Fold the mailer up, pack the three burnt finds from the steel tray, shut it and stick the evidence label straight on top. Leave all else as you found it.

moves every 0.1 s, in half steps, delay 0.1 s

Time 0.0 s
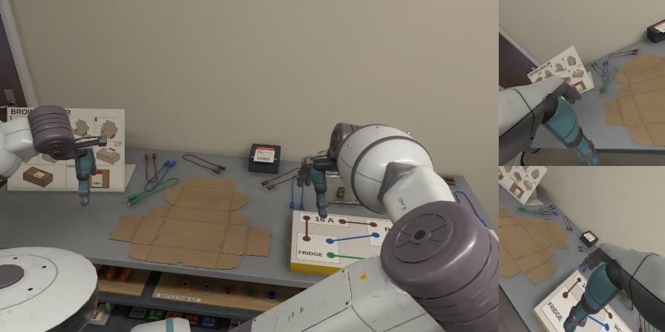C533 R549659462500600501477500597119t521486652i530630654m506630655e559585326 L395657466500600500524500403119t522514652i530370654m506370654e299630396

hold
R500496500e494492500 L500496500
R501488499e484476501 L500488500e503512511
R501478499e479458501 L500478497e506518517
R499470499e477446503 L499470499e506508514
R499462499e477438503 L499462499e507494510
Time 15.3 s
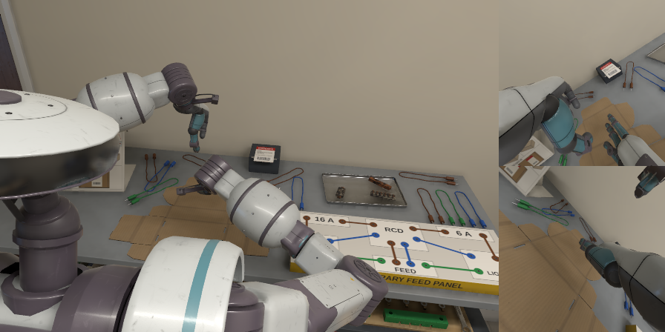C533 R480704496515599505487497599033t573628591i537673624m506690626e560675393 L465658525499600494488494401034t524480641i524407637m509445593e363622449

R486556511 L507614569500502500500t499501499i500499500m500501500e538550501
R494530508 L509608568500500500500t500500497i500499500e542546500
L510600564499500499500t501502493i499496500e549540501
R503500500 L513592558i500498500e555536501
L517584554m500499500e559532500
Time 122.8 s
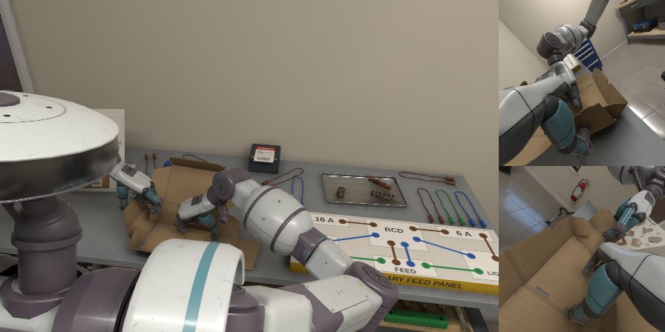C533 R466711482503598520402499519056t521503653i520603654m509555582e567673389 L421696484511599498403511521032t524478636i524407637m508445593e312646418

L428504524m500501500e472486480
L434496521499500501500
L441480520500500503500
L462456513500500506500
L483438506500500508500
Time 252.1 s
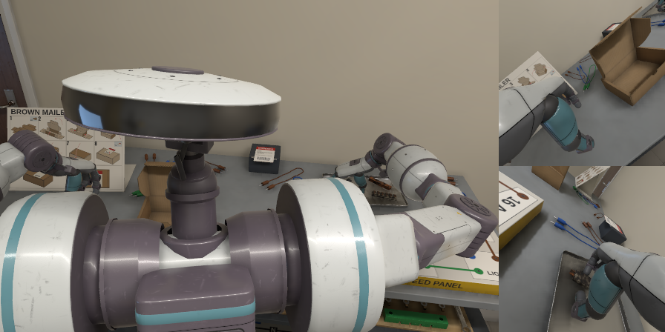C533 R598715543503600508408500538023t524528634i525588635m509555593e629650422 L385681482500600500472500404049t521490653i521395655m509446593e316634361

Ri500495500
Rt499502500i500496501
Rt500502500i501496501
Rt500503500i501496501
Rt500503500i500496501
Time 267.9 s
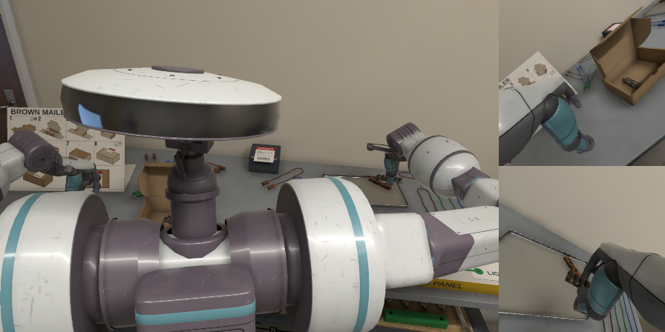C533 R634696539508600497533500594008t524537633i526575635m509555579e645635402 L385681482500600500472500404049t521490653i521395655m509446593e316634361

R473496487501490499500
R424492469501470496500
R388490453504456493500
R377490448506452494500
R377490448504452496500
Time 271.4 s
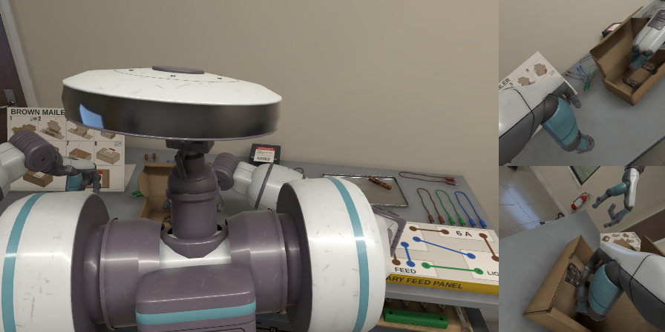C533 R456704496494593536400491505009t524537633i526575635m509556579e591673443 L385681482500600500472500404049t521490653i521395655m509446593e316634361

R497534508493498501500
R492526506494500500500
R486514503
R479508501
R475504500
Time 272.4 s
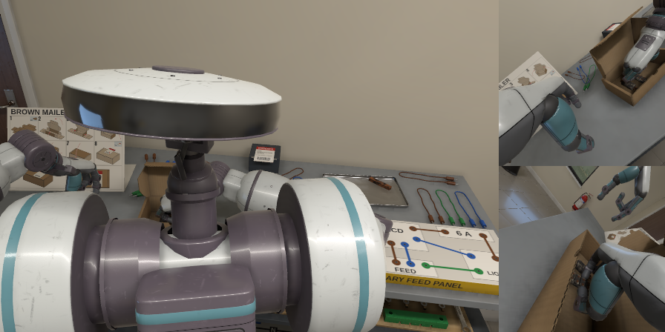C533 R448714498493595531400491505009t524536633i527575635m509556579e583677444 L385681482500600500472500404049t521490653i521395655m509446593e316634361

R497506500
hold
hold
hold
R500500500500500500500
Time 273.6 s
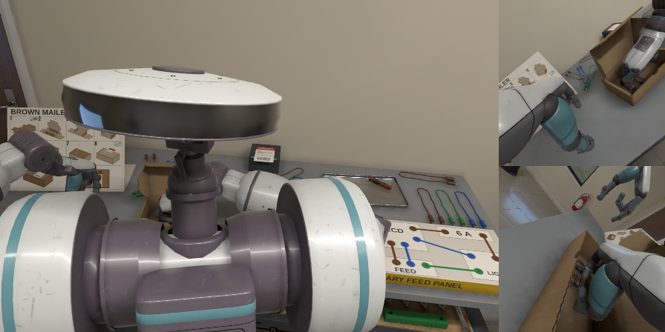C533 R447714498493595531401491505009t524536634i527575635m509556579e582677444 L385681482500600500472500404049t521490653i521395655m509446593e316634361

Rt500499500i500501500
Rt500498500i500502500
Rt500495500i499505500
Rt500496499i499509500m500499506
Rt500499499m500498509
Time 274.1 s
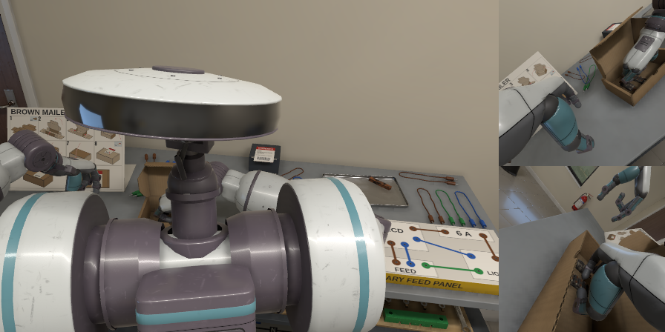C533 R447714498493595531401491505016t524531634i526579634m509555579e582677444 L385681482500600500472500404049t521490653i521395655m509446593e316634361

Rt500502500m500498509
Ri500500501m500500507
Rm500501505
hold
R500500500m500500502
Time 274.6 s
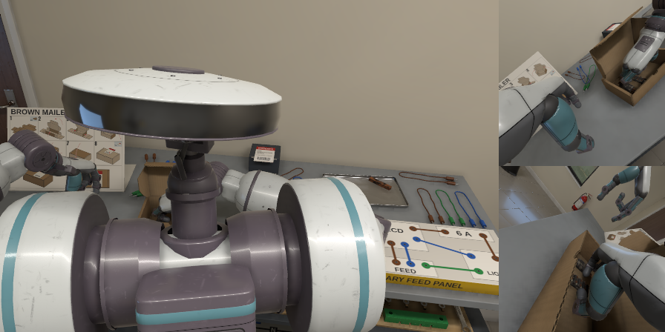C533 R447714498493595531401491505016t524532634i526584635m509554591e582677444 L385681482500600500472500404049t521490653i521395655m509446593e316634361

R500494497501500499500
R499480496504500499500m500500501
R499462493507500499500
R500450489507502499500
R503440483508502500500
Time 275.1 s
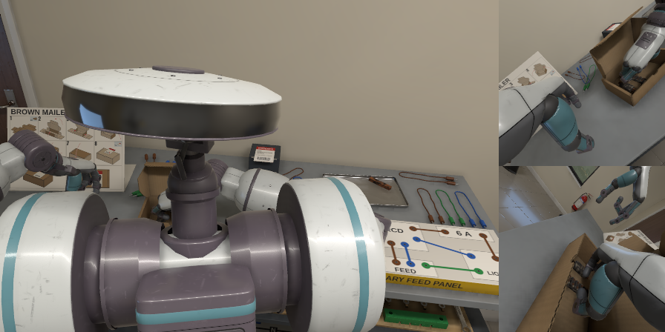C533 R447708497493594535400491504016t524533634i526584635m509554593e583675446 L385681482500600500472500404049t521490653i521395655m509446593e316634361

R507432476511502500500
R520430469511500497500
R544434462507500493500
R572446462503500492500
R600464470497500492500
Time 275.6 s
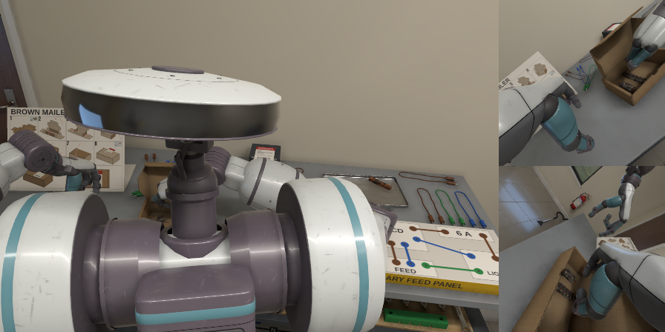C533 R452692490496591542400493505016t524533634i526584635m509554593e587671446 L385681482500600500472500404049t521490653i521395655m509446593e316634361

R622478483493500493500
R633488494490500496500e616442446
R634492501490500496500
R634496507490500496500
R630498514490508499500
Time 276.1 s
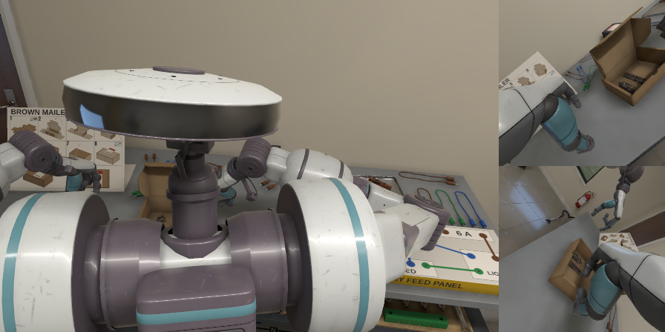C533 R483686486500592538400498505016t524533634i526584635m509554593e615657434 L385681482500600500472500404049t521490653i521395655m509446593e316634361

R627502528493528501500
R624506542494544506500
R622510554494554506500e561458431
R620510558497556506500
R619510559499558507500
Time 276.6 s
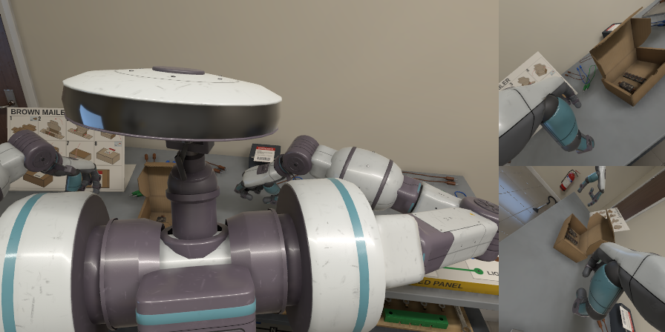C533 R521687495508595530407496538016t524533634i526584635m509554593e639643411 L385681482500600500472500404049t521490653i521395655m509446593e316634361

R619512559497558506500
R619510559497558506500
R619510559499558507500
R620512561499556507500
R620510561497556506500e510484484
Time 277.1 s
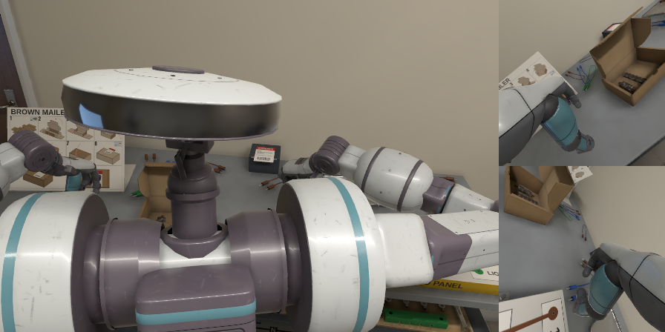C533 R550689509515596522436492576016t524533634i526584635m509554593e644638401 L385681482500600500472500404049t521490653i521395655m509446593e316634361

R620510561497558506500e504488496
R619510562499558504500
R620512561499558504500
R622510562500558506500
R622510562500558506500
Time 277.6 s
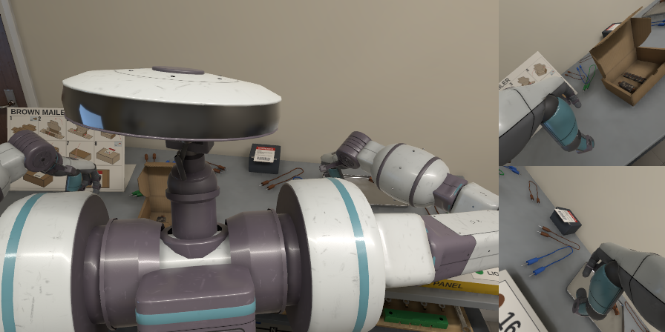C533 R582692524517598510484492598016t524533634i526584635m509554593e646636400 L385681482500600500472500404049t521490653i521395655m509446593e316634361

R620512561497558506500
R620510561497558506500e477522537
R622512562497558506500e473522544
R623512561499556504500e468522552
R620512561499556504500
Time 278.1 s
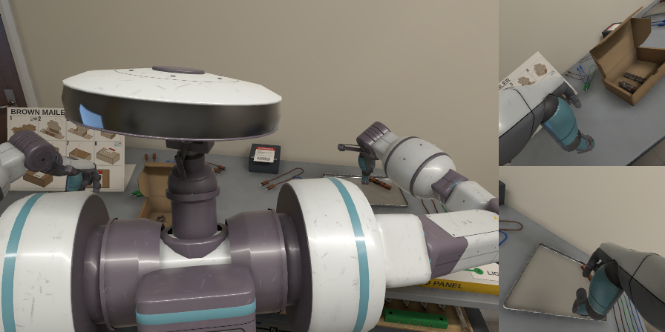C533 R619694541511599499542497591016t524533634i526584635m509554593e639642410 L385681482500600500472500404049t521490653i521395655m509446593e316634361

R620510561499558504500
R602512551497550503500
R554506528499526499500
R511502508500508497500
hold
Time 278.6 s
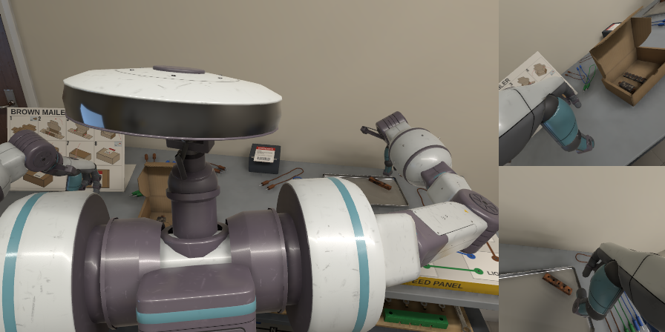C533 R642697552505600493573501569016t524533634i526584635m509554593e631646422 L385681482500600500472500404049t521490653i521395655m509446593e316634361

R499500499
R497508506t500498500i500502500
R492530520501504499500
R486546531500506497500
R483552534500508497500
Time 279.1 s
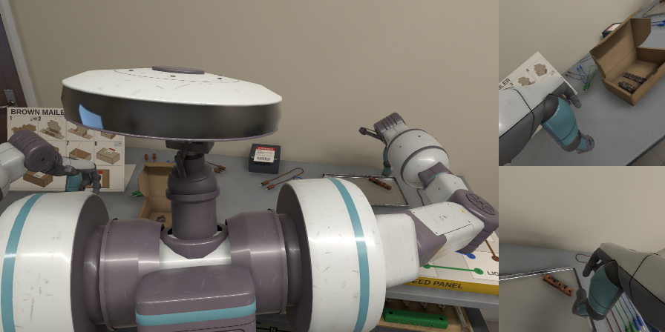C533 R641700554506600494574500567018t524531634i526585635m509554593e627649425 L385681481500600500472500404049t521490653i521395655m509446593e316634361

R484548530501508499500
R489542517
R494534508
R500526503e494504506
R500520500e499502501
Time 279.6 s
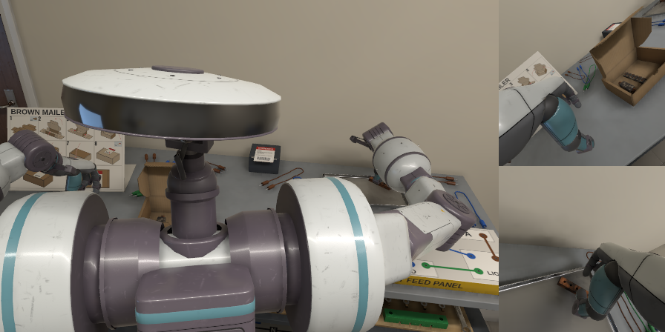C533 R638712560506600494577499564019t524531634i526586635m509554593e621653430 L385681482500600500472500404049t521490653i521395655m509446593e316634361

R500516500e499502501
R499516499
hold
hold
hold
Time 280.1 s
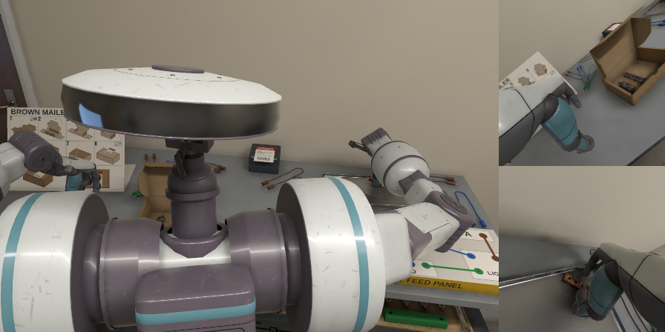C533 R638715560506600494577499564019t524531634i526586635m509554593e620654430 L385681482500600500472500404049t521490653i521395655m509446593e316634361

hold
hold
hold
R500498500
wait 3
Rt500503500i500497500
Rt500505500i500495500
Rt500503500i500495500
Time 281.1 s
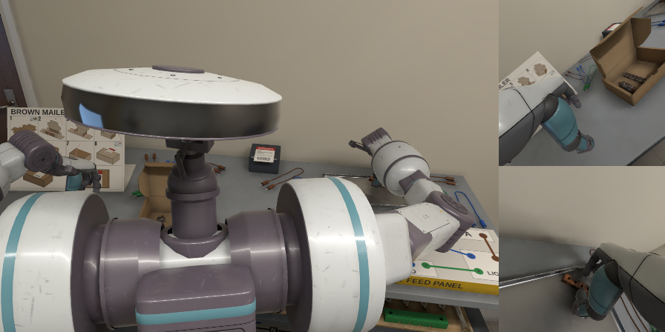C533 R638715560506600494577499564018t524531634i526585635m509554593e621654430 L385681482500600500472500404049t521490653i521395655m509446593e316634361

Rt500499500i501495500
Ri501495500
Ri501495500
Ri500495500
Ri500495500
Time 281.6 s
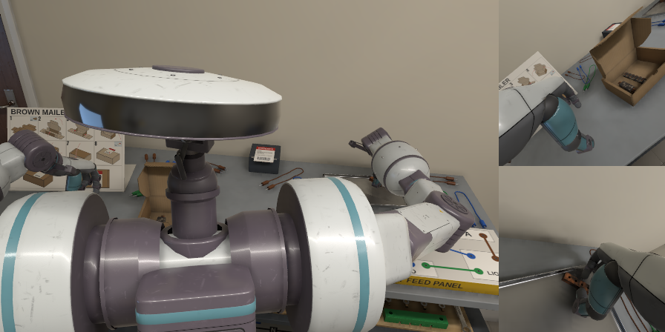C533 R638715560506600494577499564013t524532634i527576636m509554593e621654430 L385681482500600500472500404049t521490653i521395655m509446593e316634361

Ri500495500
Ri501495500
Ri501495500
Ri501495500
Rt500503499i500499499
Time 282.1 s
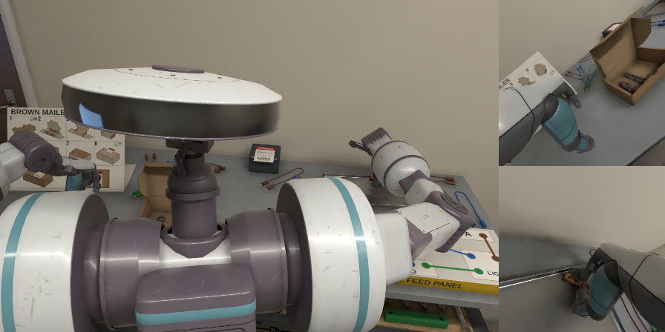C533 R638715560506600494577499564009t524532634i528568636m509554593e621654430 L385681482500600500472500404049t521490653i521395655m509446593e316634361

Rt500505499i500498498m500500497
Rt500507498i500497497m500499496
Ri501496497m500499496
R500498500t500506498i501493497m500500496
R500492500i501492497m500500496
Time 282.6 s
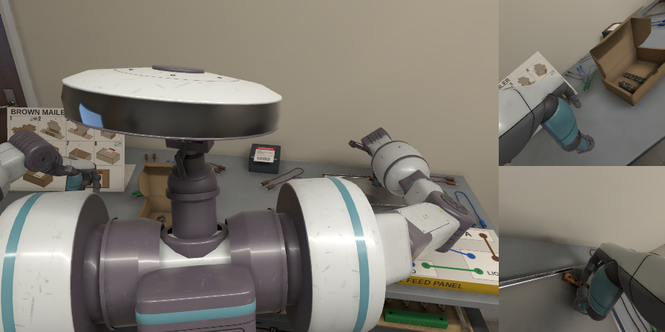C533 R638715560506600494577499564004t525537633i527568635m509553589e621654430 L385681482500600500472500404049t521490653i521395655m509446593e316634361

R500482500m500500496
R500474500m500500496
R500464500
R500452500m500500496
R500440500
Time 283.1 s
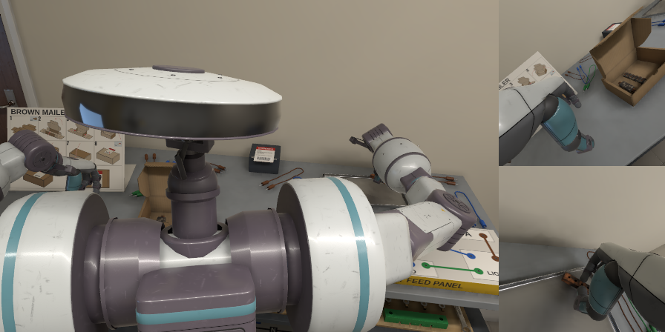C533 R638710560507600494577499564003t524537633i527568636m509554583e621652430 L385681482500600500472500404049t521490653i521395655m509446593e316634361

R500430500
R500434500m500501498
R500460500
hold
hold
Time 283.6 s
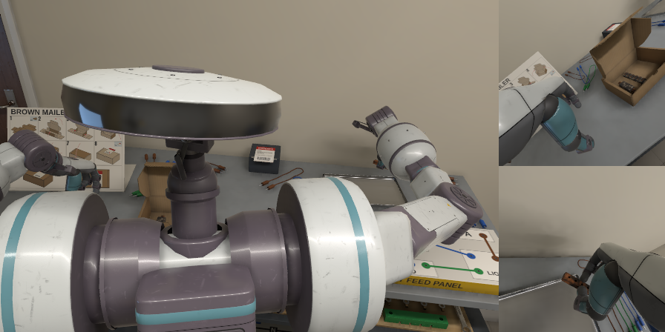C533 R638695559506600494577499564004t524537633i527568636m509555579e623647430 L385681482500600500472500404049t521490653i521395655m509446593e316634361

hold
R450494473500476497500e532496465
R400490445501452493500e559492429
R378490429503442492500e562488421
R378488429501442493500e552482431
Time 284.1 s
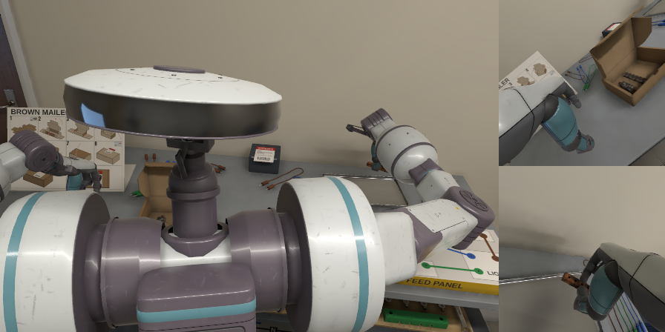C533 R628694555510599496565497576004t524537633i527568636m509555579e629647423 L385681482500600499472500404049t521490653i521395655m509446593e316634361

R377492431500440494500e542480441
R377496434500440494500e537478449
R380494434501440496500e530478456
R380494431499440496500e525478463
R380488431501440496500e520478472
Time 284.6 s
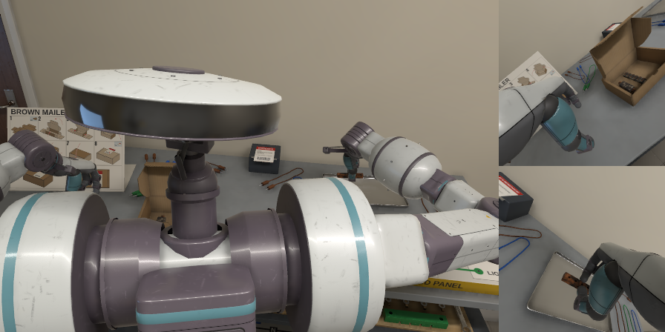C533 R596692537519598506515491598004t524537633i527568636m509555579e640642408 L385681482500600500472500404049t521490653i521395655m509446593e316634361

R380492431501440496500e514482480
R378494432500440494500e510488487
R380490434500442494500
R381492432500440494500
R381492432500440494500
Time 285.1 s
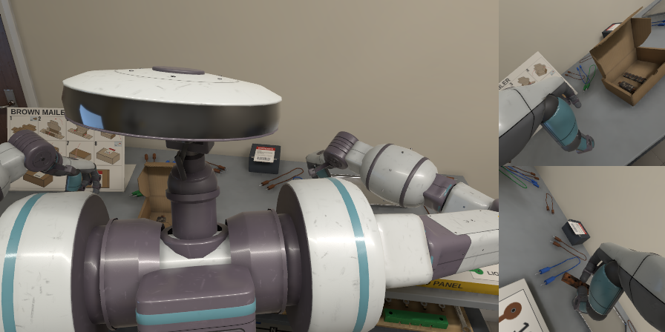C533 R561689518519596519457491590004t524537633i527568636m509555579e644638403 L385681482500600500472500404049t521490653i521395655m509446593e316634361

R381492432500440494500
R380492434500440494500
R381490435500440494500e480510534
R381490435500440494500i502492495m500501500
R383490434501440493500
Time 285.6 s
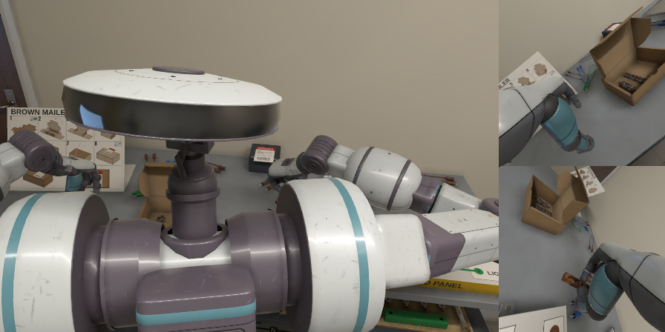C533 R532687503513595528419494558004t524537633i527568636m509555579e640641409 L385681482500600500472500404049t521490653i521395655m509446593e316634361

R381494435500440494500
R380494442500444494500
R377496451501450493500
R371502470506468492500
R368506487508488492500e390548593
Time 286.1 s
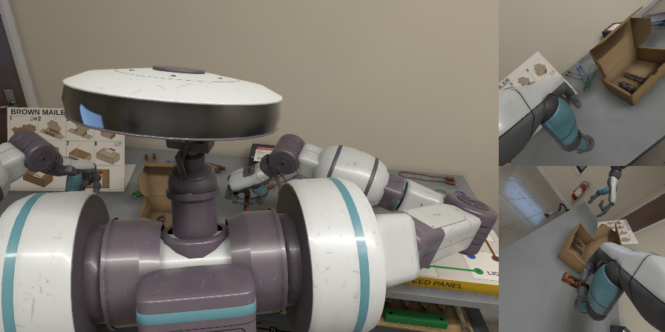C533 R500686488504594535401500510004t524537633i528568636m509556579e627650425 L385681482500600500472500404049t521490653i521395655m509446593e316634361

R368512499508498492500e381544591
R378514509510500490500
R398520520507500487500
R421526528501500487500
R448536533496500490500
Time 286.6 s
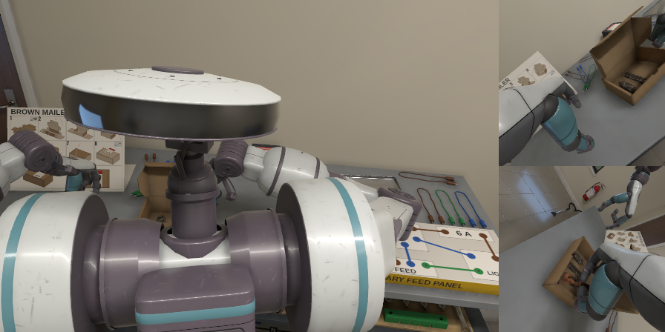C533 R468689489511590542401510505004t524537633i528568636m509556579e596661447 L385681482500600500472500404049t521490653i521395655m509446593e316634361

R470548527494500494500
R489558523493502499500
R499562518492502500500
R501558516490502501500
R501550513493500501500
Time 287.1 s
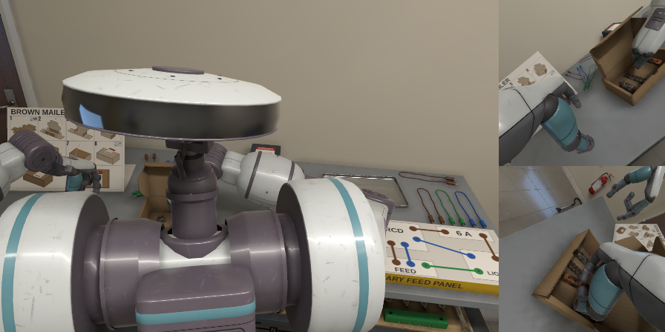C533 R460704496517592535401516505004t524537633i528568636m509556579e584667450 L385681482500600500472500404049t521490653i521395655m509446593e316634361

R501542510493500501500
R501534507494502500500
R501522504
R500514500
hold
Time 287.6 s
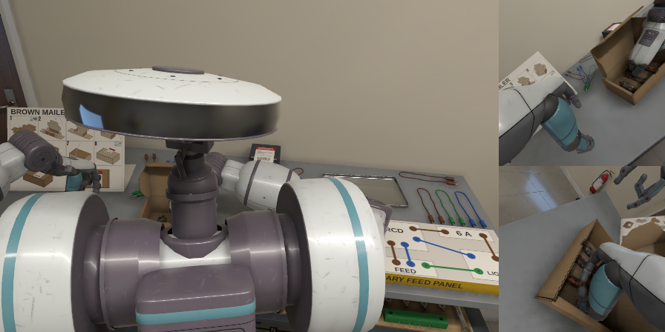C533 R461713498517594530401516505004t524537633i528568636m509556579e584670449 L385681482500600500472500404049t521490653i521395655m509446593e316634361

hold
hold
hold
R500502500499498501500t500502499i500496498
Rt501500500i500499500
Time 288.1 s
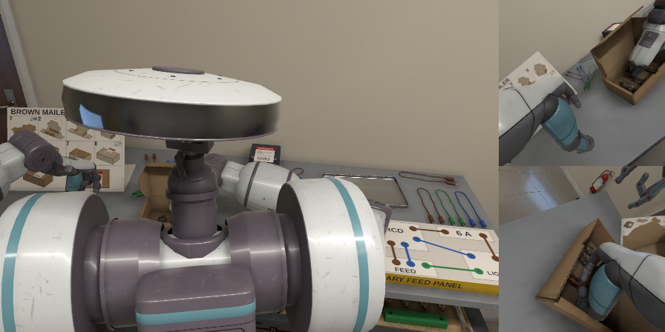C533 R461714498517594531401516505004t524537633i528568636m509556579e584670449 L385681482500600500472500404049t521490653i521395655m509446593e316634361

R501502501t500499500i500501500
hold
R501500501t500499500i500501500
R500496500t500498500i500502500
R501484499501498501500t500494500i500506500m500500501e506488503
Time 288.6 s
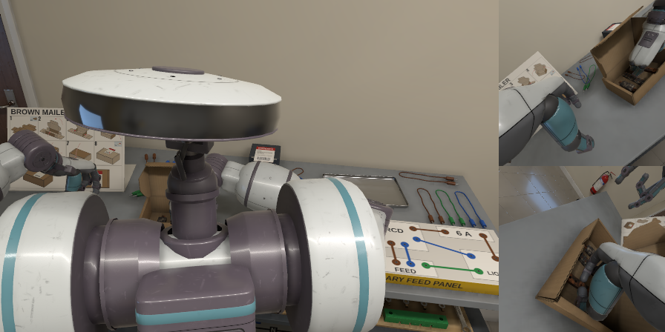C533 R461714498516594530401516504006t524536634i528569636m509556579e584670449 L385681482500600500472500404049t521490653i521395655m509446593e316634361

R501472496504498501500i499509499m500499506e508484506
R500458492507500501500m500498509e507482507
R500450486508500500500t500499500m500498509
R501436482511498500500i499501500m500500507
R506434475511498500500t500501500m500501505
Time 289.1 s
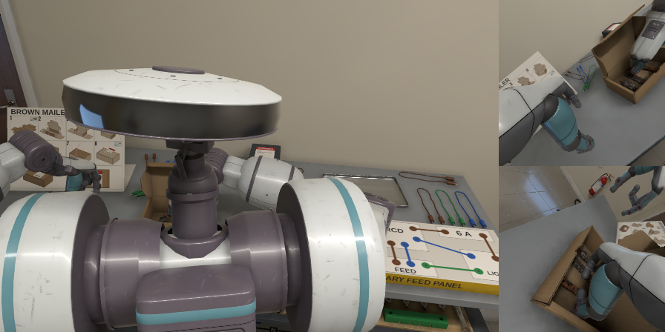C533 R461706496516592535401515504015t524531633i527578635m509554588e585666450 L385681482500600500472500404049t521490653i521395655m509446593e316634361

R524432467510498504500t500503500
R548436460506498508500t500504500
R581450462500500514500t500504500
R606464470494500514500t500503500
R620478484490500513500t500503500
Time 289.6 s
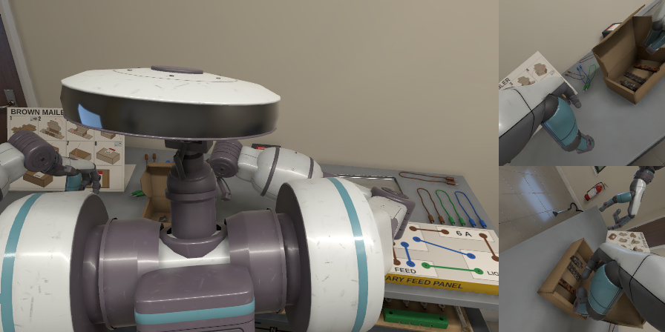C533 R470689488509590541400509504011t524535633i526578635m509554592e599661445 L385681482500600500472500404049t521490653i521395655m509446593e316634361

R623484498486502511500t500503500
R617486524482510510500e598444428
R609484549475520509500
R599480576469528509500
R591478593465532507500
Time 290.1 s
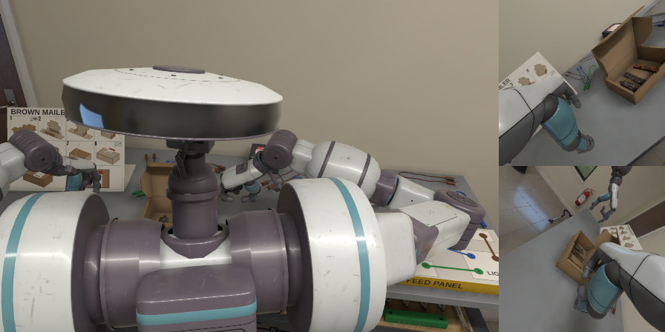C533 R501683489502596529401499511008t524538634i526578635m509554592e626648426 L385681481500600500472500404049t521490653i521395655m509446593e316634360

R589476600465534507500
R582478593467534507500
R552486558480522503500
hold
hold
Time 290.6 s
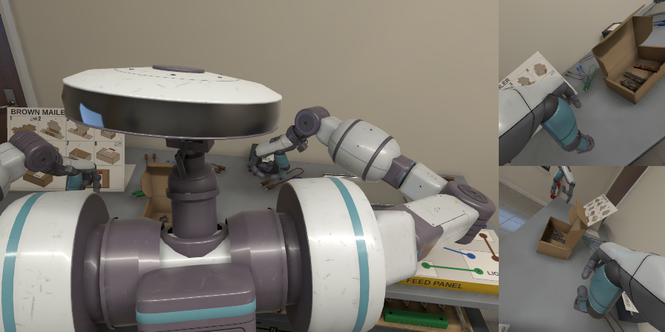C533 R523678511499600499408499538008t524538634i526578635m509554592e628644427 L385681482500600500472500404049t521490653i521395655m509446593e316634361

hold
hold
hold
R500502503
hold
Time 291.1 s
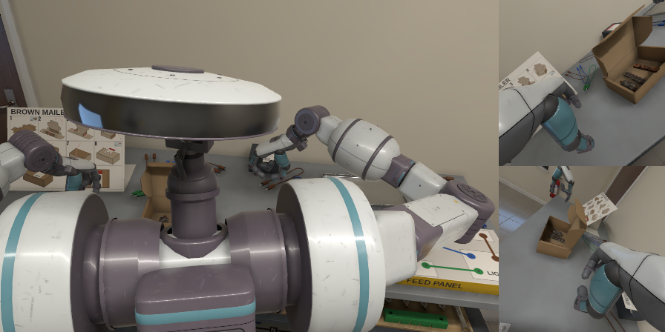C533 R522678510500600500408500538008t524538634i526578635m509554592e628644427 L385681482500600500472500404049t521490653i521395655m509446593e316634361

hold
hold
B499502499
B498506497
B496512493
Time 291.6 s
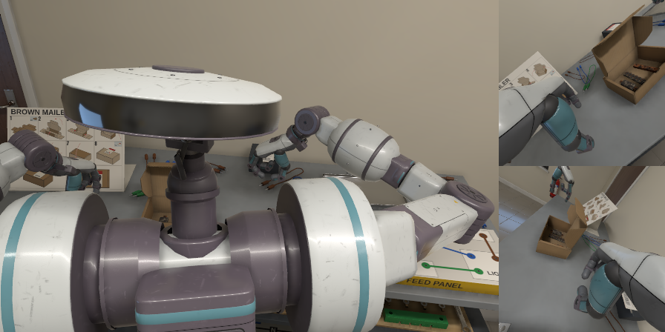C533 R522678510499600500408499538008t524538634i526578635m509554592e627644426 L385681482500600500472500404049t521490653i521395655m509446593e315634361

B493519490
B491525487
B489529485
B488533483
B488535482
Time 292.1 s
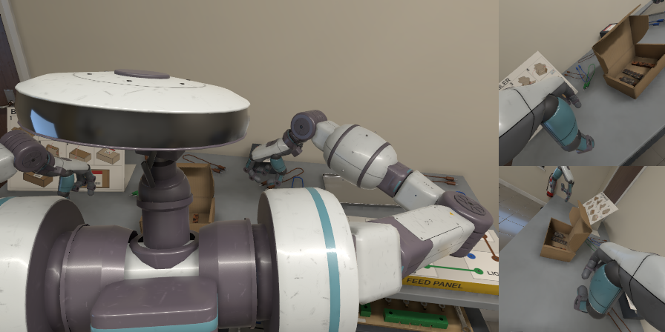C533 R518678502499600500410499543008t524538634i526578635m509554592e618644412 L379681480500600500467500405049t521490653i521395655m509446593e304634363

B488535481
B488534482
B489532483
B490528485
B492523487
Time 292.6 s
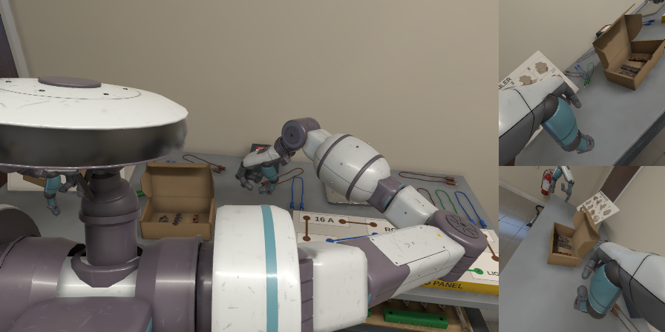C533 R512678492500600500412500548008t524538634i526578635m509554592e608644398 L372681479500600500462500408049t521490653i521395655m509446593e291634366

B494518490
B496512493
B498506497
hold
hold
